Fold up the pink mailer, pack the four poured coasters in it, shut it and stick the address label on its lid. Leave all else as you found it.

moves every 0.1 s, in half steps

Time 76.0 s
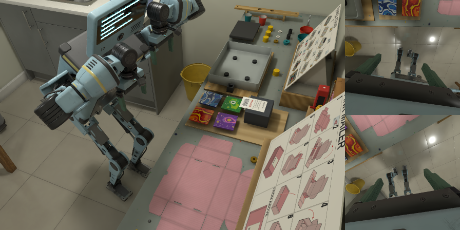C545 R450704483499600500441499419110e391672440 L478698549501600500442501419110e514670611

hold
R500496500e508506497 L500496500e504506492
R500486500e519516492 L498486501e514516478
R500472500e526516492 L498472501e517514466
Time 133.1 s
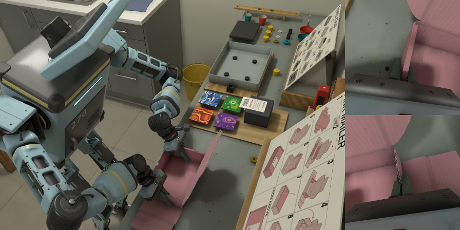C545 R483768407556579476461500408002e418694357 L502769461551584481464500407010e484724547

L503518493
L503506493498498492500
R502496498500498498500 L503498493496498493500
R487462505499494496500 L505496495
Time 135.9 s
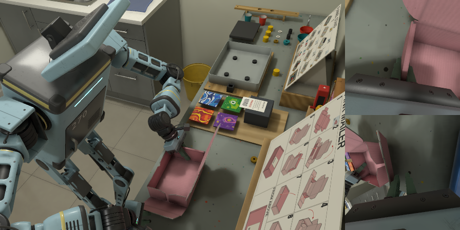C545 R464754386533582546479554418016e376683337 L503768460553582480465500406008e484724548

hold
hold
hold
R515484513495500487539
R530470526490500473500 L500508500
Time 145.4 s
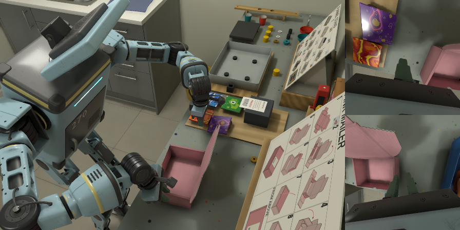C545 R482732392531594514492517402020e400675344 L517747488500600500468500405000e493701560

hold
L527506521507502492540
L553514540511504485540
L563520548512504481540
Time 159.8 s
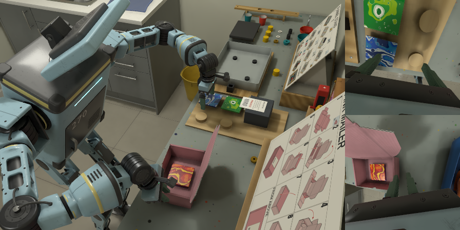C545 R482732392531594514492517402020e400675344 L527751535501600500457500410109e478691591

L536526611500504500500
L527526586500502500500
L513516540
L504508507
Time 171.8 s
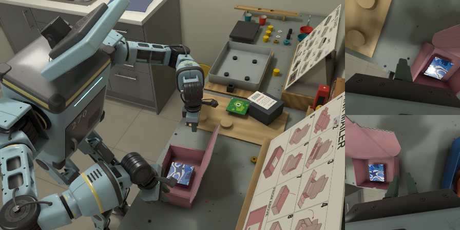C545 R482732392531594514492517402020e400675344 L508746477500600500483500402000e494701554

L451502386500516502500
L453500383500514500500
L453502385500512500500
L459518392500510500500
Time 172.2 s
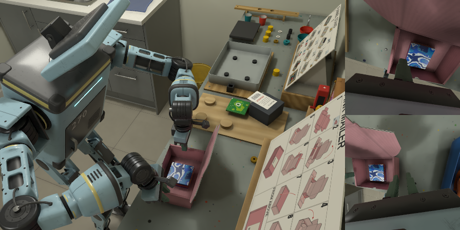C545 R482732392531594514492517402020e400675344 L497747452500600501473501404000e496703530

L465538403
L477566429498502500500
L487584458
L497568484
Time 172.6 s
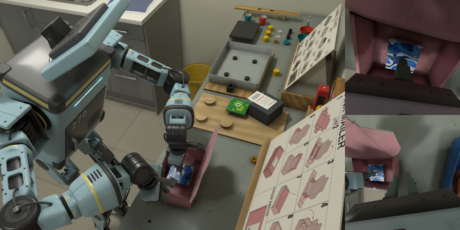C545 R482732392531594514492517402020e400675344 L493761438499600501471501404000e492708515

L500540498
L500518500
hold
L500500500
hold
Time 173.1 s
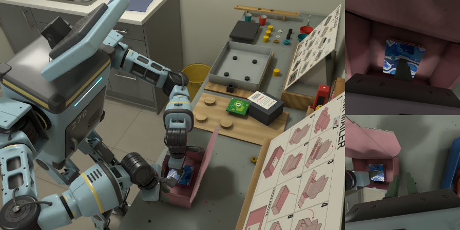C545 R482732392531594514492517402020e400675344 L493764438500600500471500404000e491710515

L500492502
L501450504
L505408513500500498500
L514406546501500494500
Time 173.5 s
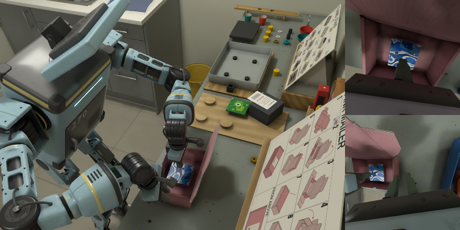C545 R482732392531594514492517402020e400675344 L494751441501600500471500404000e493705516

L528428582500496492500
L541458608500494490500e516486603
L553480615497494486500e506494615
L556494617499494486500
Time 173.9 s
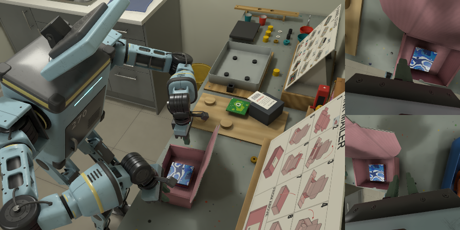C545 R483732392531594514492517402020e400675344 L503743464510599498475501403000e497701536

L556494617499494486500
L561492612499494486500
L568494606499492484500
L585494594498490480500
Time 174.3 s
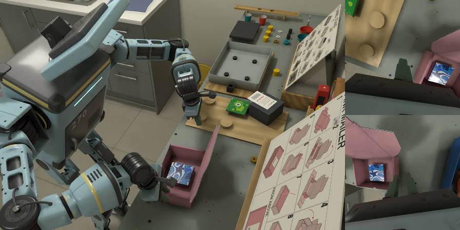C545 R482732392531594514492517402020e400675344 L515742485520598498480502402000e494697561

L601494581497490476500
L608494575499488474500
L608494575499488474500
L608492577497488474500
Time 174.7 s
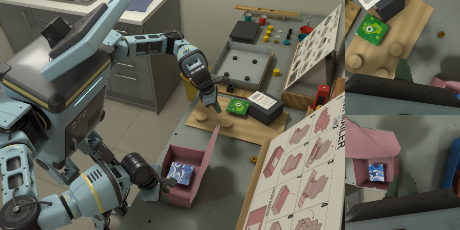C545 R482732392531594514492517402020e400675344 L540740504540592499490504401000e489694574

L608492577496490472500
L610492577496490472500
L608494575497488474500
L609496571497488476500
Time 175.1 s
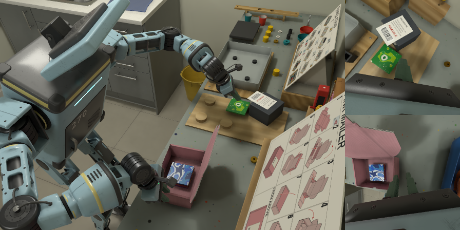C545 R482732392531594514492517402020e400675344 L564739521557582501498502400000e485693580

L608500567497492478500
L609504559498494482500
L609508552499494486500
L610510548498494488500
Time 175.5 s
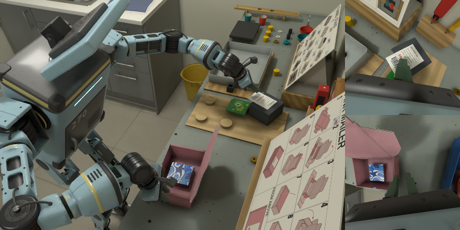C545 R482732392531594514492517402020e400675344 L587740534566575503503501400000e487694576

L602510546498496488500
L568506531498496490500
L531502512
L510500500
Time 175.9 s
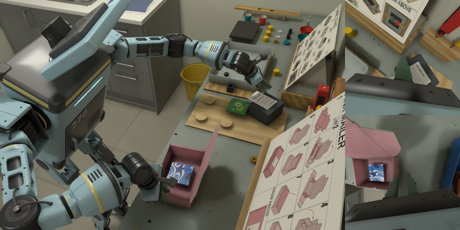C545 R483732392531594514492517402020e400675344 L600741540569572504505500400000e491695568

hold
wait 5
L500500498
hold
hold
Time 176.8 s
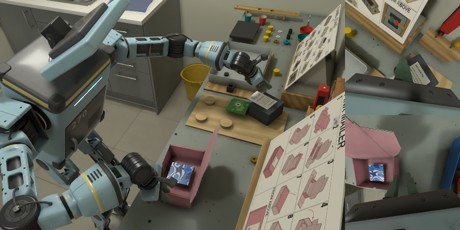C545 R482732392531594514492517402020e400675344 L600741539569572504505500400000e492695568

hold
L516516507
L530532514500500502500
L532540516
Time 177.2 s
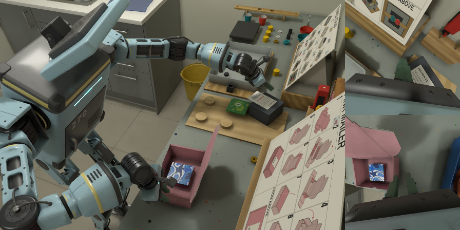C545 R482732392531594514492517402020e400675344 L604746541569573504505500400000e493696563

L527538513
L521542510
L512540508
L495526497
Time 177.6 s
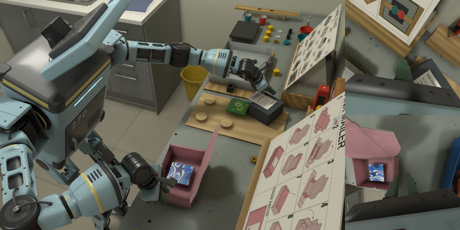C545 R482732392531594514492517402020e400675344 L607753543568573503505500400000e495699553

L479508488
L468502484500500502500
L465504481
L466504473
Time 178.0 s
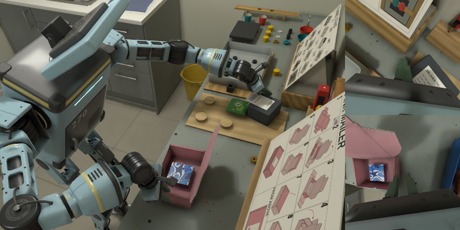C545 R483732393531594514492517402020e400675344 L602754542568573505506501400000e493700561

L467504470
L466504466
L467500468
L479484478
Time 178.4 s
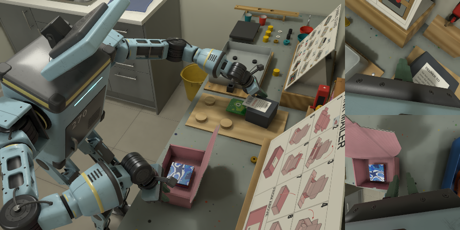C545 R483732392531594514492517402020e400675344 L596754538568573505506501400000e490700567

L490464490
L489444494
L484444501
L488464503
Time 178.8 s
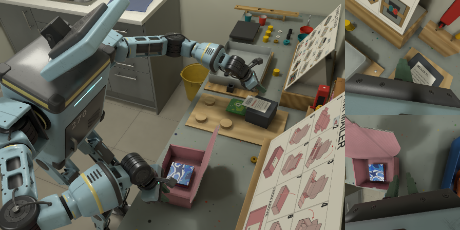C545 R482732392531594514492517402020e400675344 L593743537569573504505500400000e489696572

hold
hold
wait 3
L500500502
hold
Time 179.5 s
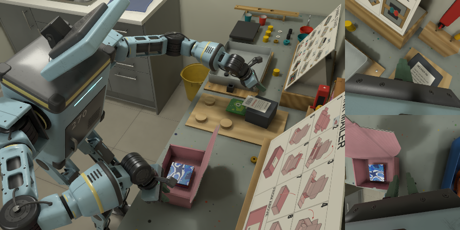C545 R482732392531594514492517402020e400675344 L593743537568573504505500400000e489696573

hold
hold
L467496499503514516540
L432492496507526531540
L419488495507530535540
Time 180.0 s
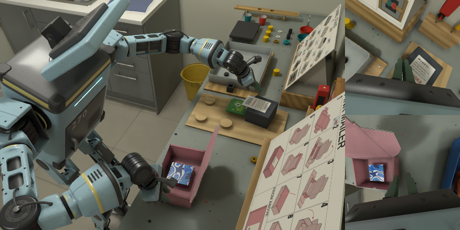C545 R483732392531594514492517402020e400675344 L586742537560580500496503400011e488693577

L419494493508532537540
L420504490508532537540
L424516488508532537540
L428524489508530537540
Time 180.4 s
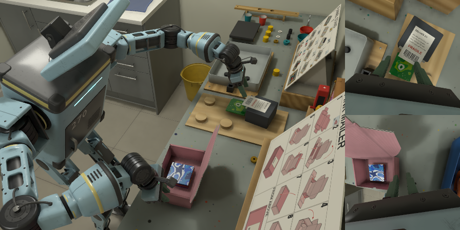C545 R482732392531594514492517402020e400675344 L569743535535593494472504404069e486690581

L439532491505528534540
L464554493503522526500
L489570496504514518500
L502552498
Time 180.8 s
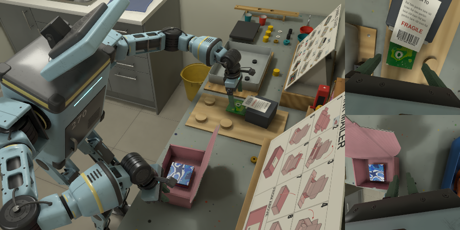C545 R482732392531594514492517402020e400675344 L561753534515599493457500410109e487693577

L502522500
L500504502500500500500
hold
L500500500
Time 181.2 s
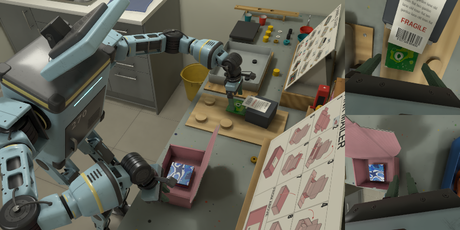C545 R482732392531594514492517402020e400675344 L561756534514599493456500410109e487694576

hold
L502502500
L502514502
L503530503
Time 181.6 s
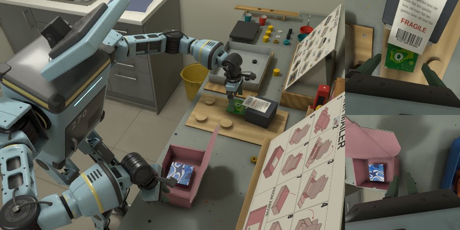C545 R482732392531594514492517402020e400675344 L561757534514599493456500410109e488695576

L501532504
L500526502
L500522500
L500522500
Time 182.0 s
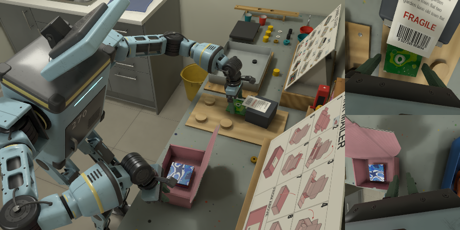C545 R482732392531594514492517402020e400675344 L561763535514599493456500410109e487697575

L500514500
hold
L500500500
hold
L500500500500500500460
L500500500500500500460
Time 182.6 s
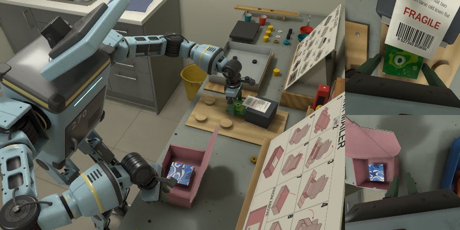C545 R482732392531594514492517402020e400675344 L561765535514599493456500410108e487698575

L500500500500500500460
L500500500500500500460
L498494500500500500490
L486472501500498500490
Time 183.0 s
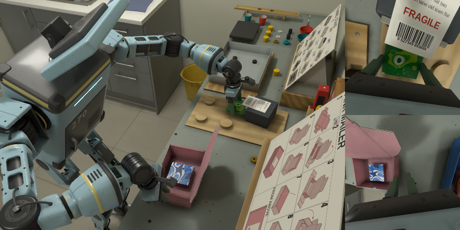C545 R483732392531594514492517402020e400675344 L561765535514599493456500410094e487697575

L469450500500494500490
L438446495500486500500
L409456485500480500500
L402456462498484502500
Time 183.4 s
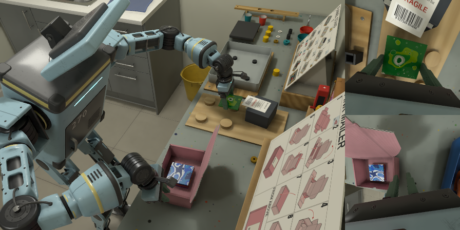C545 R483732392531594514492517402020e400675344 L549755533516599495465501406093e482693585

L409454436498490502500
L414464414500494502500
L418478405500496502500e521500473
L423488400
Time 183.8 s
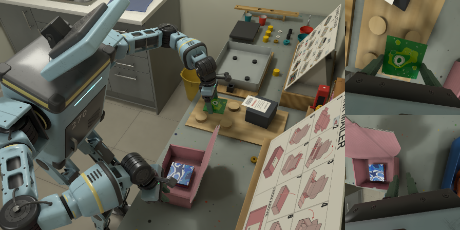C545 R482732392531594514492517402020e400675344 L532747519516599496470501405093e482691585

L427494395
L427500395500500502500
L426500393
L432498392
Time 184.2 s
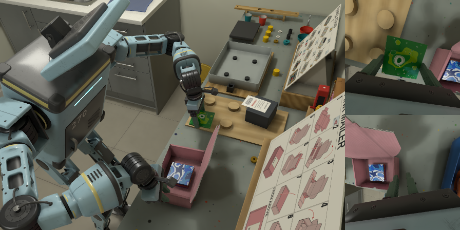C545 R483732392531594514492517402020e400675344 L514746494515599496471500404093e490696571

L440498390
L445500387
L448500382
L452500381
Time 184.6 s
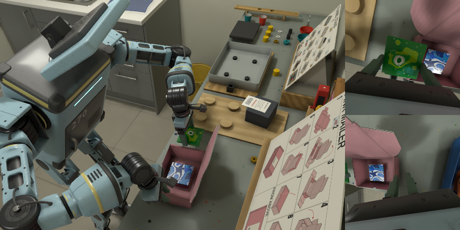C545 R483732392531594514492517402020e400675344 L502746469515599496471500404093e496701547

L452502381
L458516388
L464536399
L474566428
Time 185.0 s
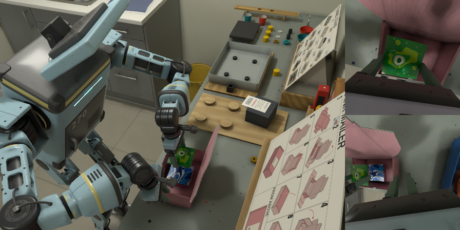C545 R482732392531594514492517402020e400675344 L493750445515599496471500404093e495704523

L487584456
L496570482
L500540498
L500516502
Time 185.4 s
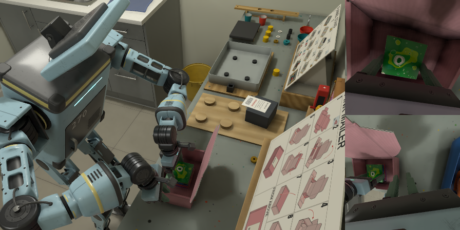C545 R483732392531594514492517402020e400675344 L491764439515599495471500404093e491710518

hold
hold
hold
L500500500
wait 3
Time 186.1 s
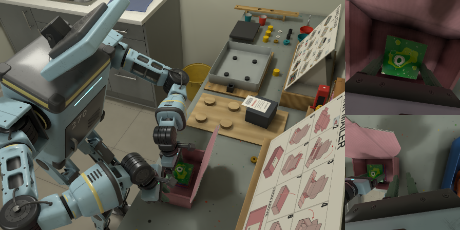C545 R482732392531594514492517402020e400675344 L491764439515599496471500404093e491710517

R500500500500500500540 L500502500500500500514
R500500500500500500540
R500500500500500500540
R500500500500500500540 L502500502
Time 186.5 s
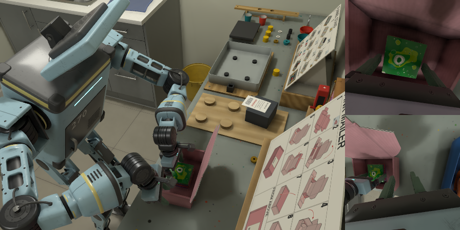C545 R482732392531594514492517402049e400675344 L490764439515599496471500404107e491710517

R500500500500500500540
R500500500500500500540 L500498500
R500500500500500500530
hold
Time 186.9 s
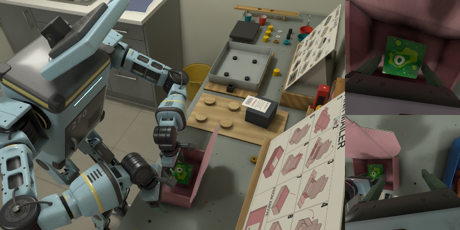C545 R482732392531594514492517402106e400675344 L491764439515599496471500404107e491710518

hold
hold
L500498500
R509500504499494504500 L500460502
R520498506498488509500 L501412506
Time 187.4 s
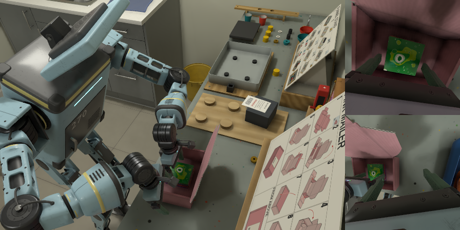C545 R484732393529595514495517402108e401675344 L491758439516599495471500404107e492708518

R528498508496486511500 L512402528498508500500
R526500509497486513500 L526422556494518499500
R527500511496484511500 L547444568489528498500
R526498509496484511500 L565454564487534497500
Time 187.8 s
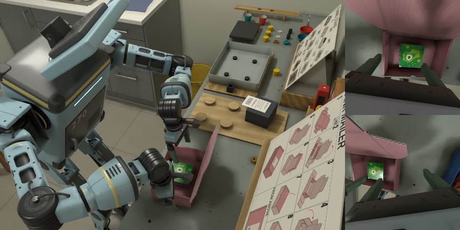C545 R490732394519597515505514401108e410674349 L498742451515598487456495410107e497699530

R526498507496484511500 L572462560485538495500
R526498507496484511500 L574464558485538495500
R526498509496486511500 L574462560485538495500
R528498506496486511500 L574462558485538495500
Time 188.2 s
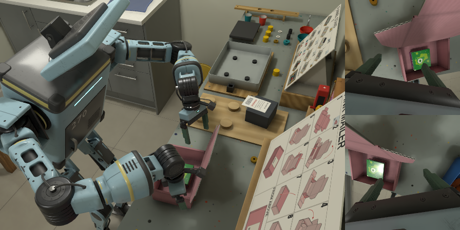C545 R495731396509599514515512402108e419673356 L514733463513595472432488427107e497695551

R549496500498490509500 L577472527489526496500
R572494493 L579484487497510497500
R561496491 L558494473
R533498493 L529498484
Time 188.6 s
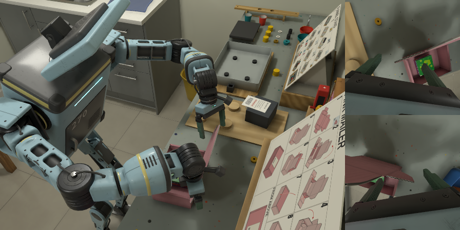C545 R508730395505599514518513402108e430673366 L528731463511594469427487434107e497692552

R510498498 L509498494500500500500
R502498500
hold
hold
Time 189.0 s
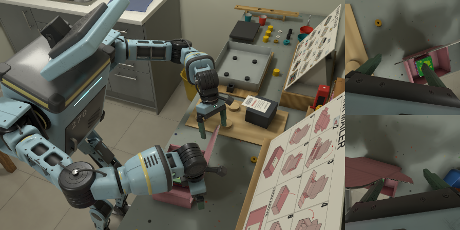C545 R508730395505599513517512402108e431673367 L529730462511594468426486434107e498692551

hold
hold
R496498501500500500460 L496500501500498500460
R494498501500500500460 L492498502500496500460
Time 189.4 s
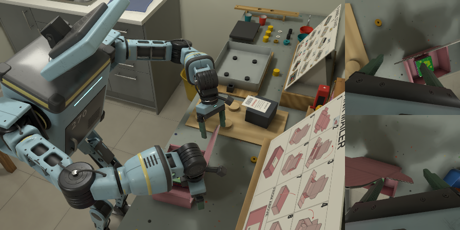C545 R508730395505599513517512402101e430673367 L528730462511594468427486433091e498692551

R491498504500500500460 L487496505502494500460
R485496507500500500460 L480496504504492499460
R482494510498506500460 L476494501504488499460
R481494514496512501460 L471494498504484499460
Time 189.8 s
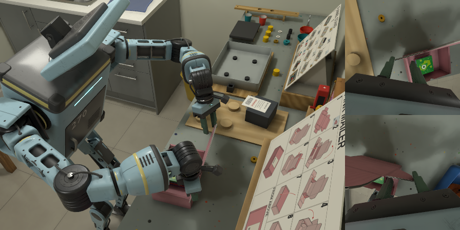C545 R504729394505599511513510401046e428673365 L525729464515595473433490426036e497691552

R480492533498516498460 L459490482502482498460
R483490555499518496460 L447490462499480496470
R486498538493532497500 L459498470505468493500
R491500526489544498500e504476507 L473504479509458492500
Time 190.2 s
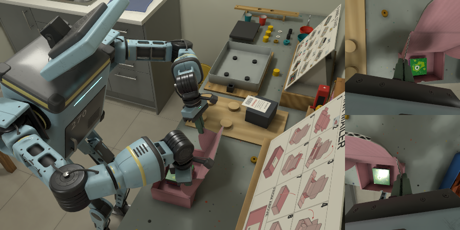C545 R501728402509599506494506400003e427670363 L516727459525594479450494414001e498691547

R492500522487548499500e509478512 L478506482510452492500
R494500522487546499500e512484516 L480506484511454494500
R497502515492528500500e509492512 L485506489505472497500
R499500506e506496507
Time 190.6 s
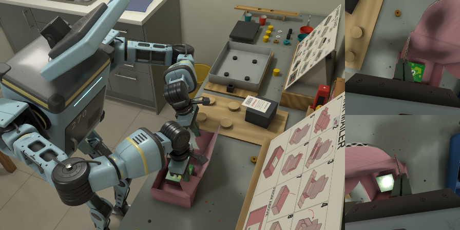C545 R500728405512599495468499405002e429666366 L513727457535593492474502404001e499690536

L498504500499498504500
hold
R497502503500502500500 L496504499498496502500
R486502511496512493500 L484506499497492495500
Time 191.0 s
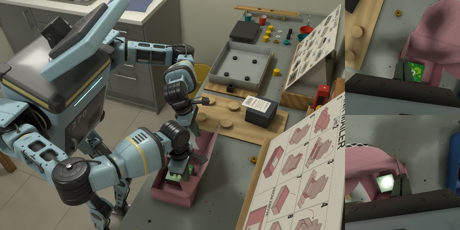C545 R499728406513599494466499406002e429666366 L513727457536593492475502403001e499690536

R473506518492520483500 L472510502495486485500
R468512515490518473500 L470518502491490475500
R470520511489510468500 L476526503487498468500
R471526508488506464500 L480530504485504466500e496514519
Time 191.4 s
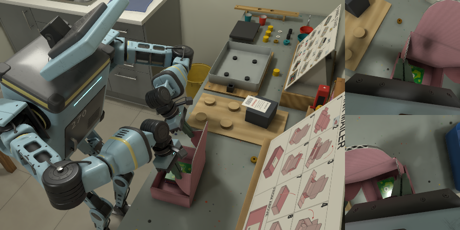C545 R493729409534592483456500410002e425665362 L507729458558581488480500402001e499692536

R473532506488504464500 L484534503485506466500e501494514
R475534505489504466500 L486536503485506466500e503482503
R474534503489506468500 L486536503485504468500e502484491
R480532502492506471500 L488532501486504474500e501488485
